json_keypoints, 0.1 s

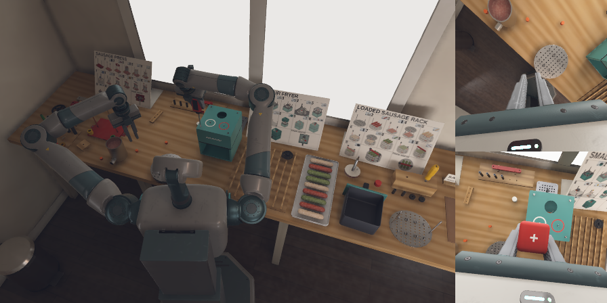R 650 5 368, 35 -12 -93, -32 -95 0, 42. L 489 306 318, 0 0 -100, 55 -83 0, 21. Base. Camera -501 -205 1446, 62 4 -78, 2 -100 -4
{"right": {"points": [607.9, 19.5, 479.6, 659.5, 34.8, 368.0, 639.8, -23.8, 368.0]}, "left": {"points": [489.3, 306.0, 437.7, 500.7, 289.0, 317.7, 478.2, 323.0, 317.7]}, "base": [0.0, 0.0, 0.000]}

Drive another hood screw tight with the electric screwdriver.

{"right": {"points": [607.0, 20.0, 470.8, 656.7, 30.7, 359.0, 640.2, -18.7, 359.1]}, "left": {"points": [489.2, 305.9, 437.7, 500.6, 288.9, 317.7, 478.1, 322.9, 317.7]}}
